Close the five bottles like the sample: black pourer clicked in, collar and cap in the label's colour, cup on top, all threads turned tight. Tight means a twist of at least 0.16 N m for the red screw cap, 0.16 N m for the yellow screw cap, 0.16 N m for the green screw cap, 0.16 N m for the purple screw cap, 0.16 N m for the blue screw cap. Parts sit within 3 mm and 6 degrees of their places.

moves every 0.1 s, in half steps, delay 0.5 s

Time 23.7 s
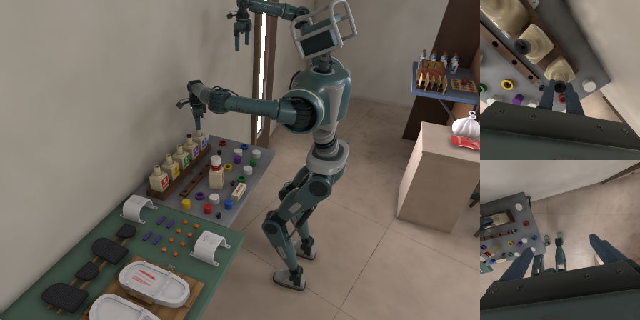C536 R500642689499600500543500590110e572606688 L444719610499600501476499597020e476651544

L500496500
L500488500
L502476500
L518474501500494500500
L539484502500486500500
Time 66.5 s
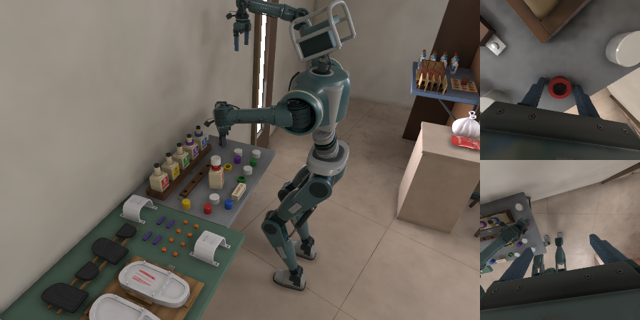C536 R499642689499600500543500590110e572607687 L473755629499600500476500597057e481676559

hold
hold
hold
L500488500
L499476496500498500500
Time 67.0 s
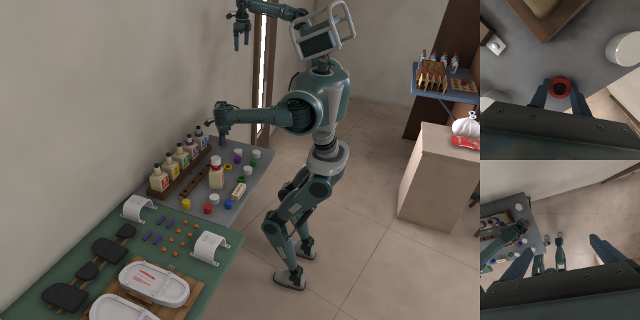C536 R500643689499600500543500590110e572607687 L473755629499600500476500597039e481676559

L493460479500494500500
L487448457500490500500
L477444431500484500500
L470444409500480500500
L463444400500478498500
L458444399500478498500
L452446400500478500500
Re498500500 L445446401498478500500e511466413
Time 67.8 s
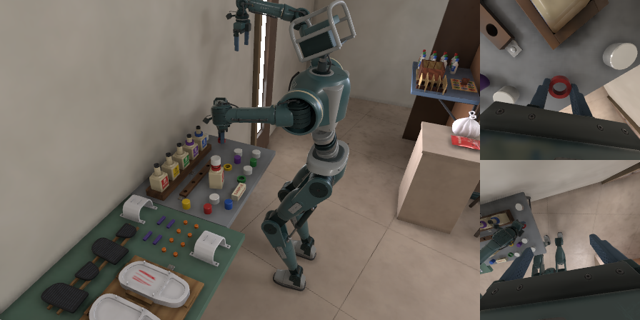C536 R500643689499600500543501590110e572607687 L470744620498600500469499595039e477669548

L441450402498480498500e515468425
L437454404500482500500
L433456405500482500500
L431458405498484500500
L427462404498488500500
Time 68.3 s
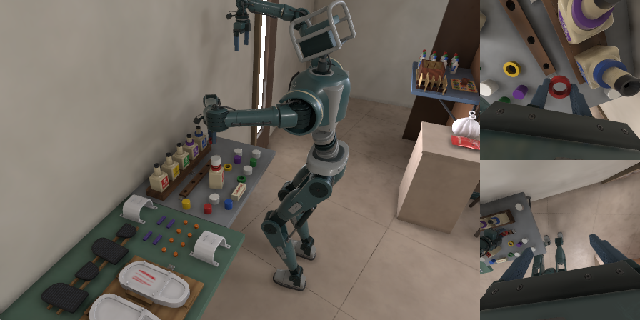C536 R500643689499600500543500590110e572607687 L459730595499600501451499587039e477660521

L425466406500490500500
L425472404500490500500
L423478404498492500500
L423484402498494502500
L425490408498496502500e497496507
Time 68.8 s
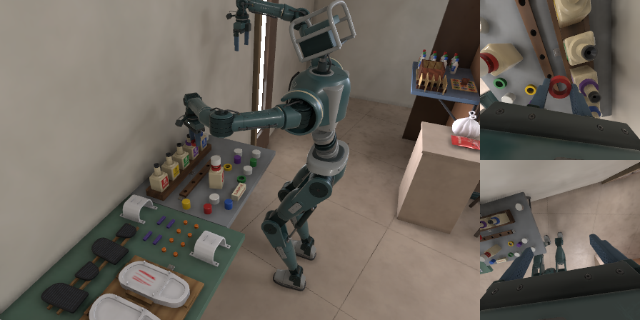C536 R500643689499600500543500590110e572607687 L439716566499600500437499577039e482656505

L433494419e493498517
L446496435500498500500e491496524
L463500455e491500522
L476500475
L488506490498500502500
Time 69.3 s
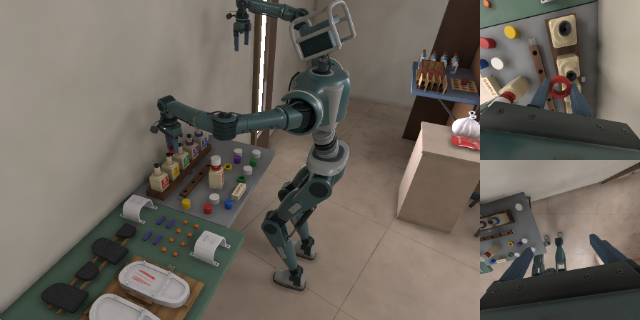C536 R499643689499600500543500590110e572607687 L420711542499600500432499573039e483655502

L496508499
L500510500
L500508500
hold
L500502502
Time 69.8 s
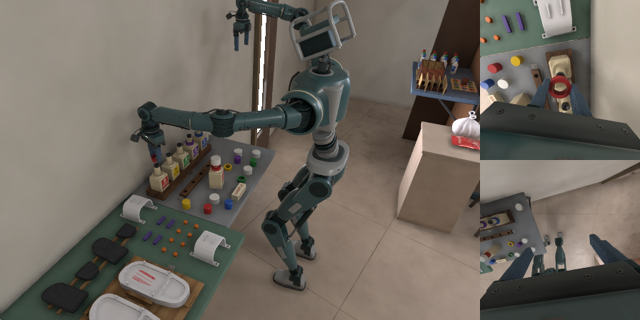C536 R499642689499600500543500590110e572607687 L409710529499600500431499572039e481655507

hold
hold
hold
L500510500
L500520500
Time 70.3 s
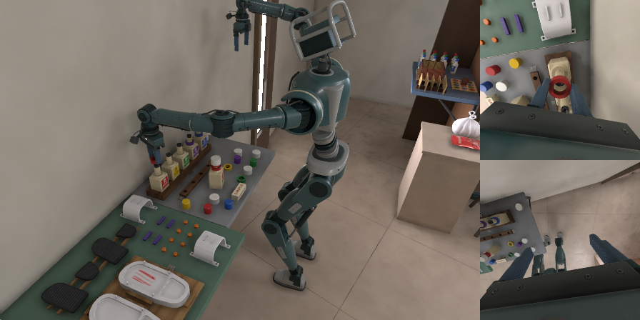C536 R499643689499600500543500590110e572607687 L409712529499600500431499572039e481656507

L500532500
L500542500
L502548500
L500544500
L500538500
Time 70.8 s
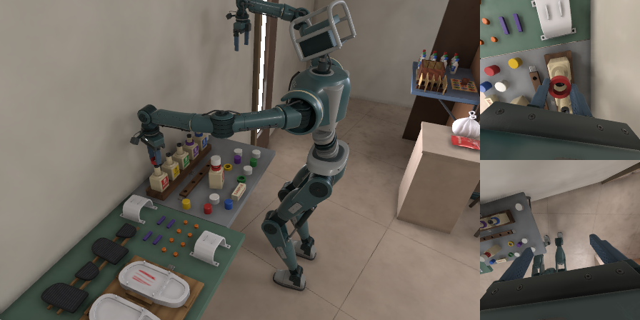C536 R500643689499600500543500590110e572607687 L409715529499600500431499572039e481657507

L500530502
L500518500
L500510500500500500515
L500504500
L500502500
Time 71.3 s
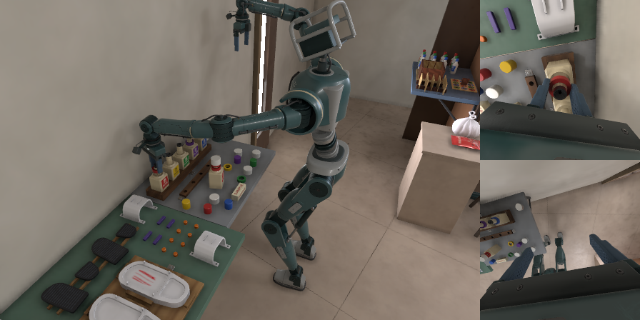C536 R499643689499600500543500590110e572607687 L409726529499600500431499572039e481662507

hold
hold
hold
L500488500
L502474502
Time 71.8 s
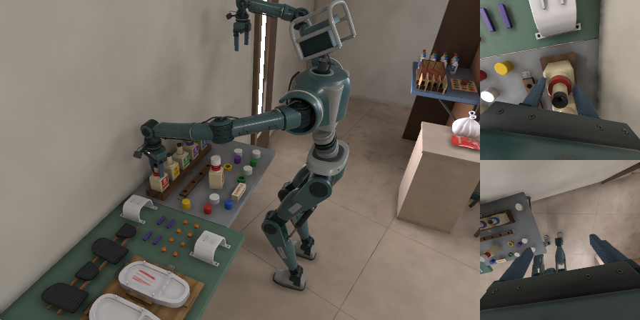C536 R500643689499600500543500590110e572607687 L409729529499600500431499572054e481663508

L509456507
L519448517500500498503
L540452536
L563466555
L585482566
L598496574
L602508574e515494476
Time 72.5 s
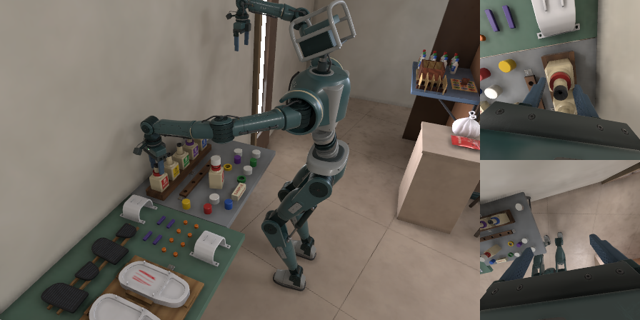C536 R499643689499600500543500590110e572607687 L410722530499600500431499572054e482659505

L606518571
L609528564
L610536556
L611544540
L615550525500500500500
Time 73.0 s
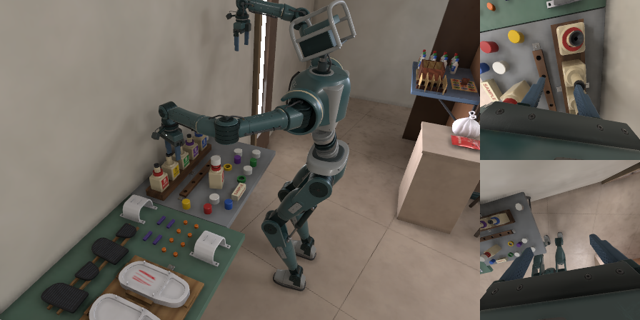C536 R500642689499600500543500590110e572607687 L431716547499600500431499572057e486656495

L614556505
L611560487e520516471
L605562474e524516470
L600562467e527520466
L586556465
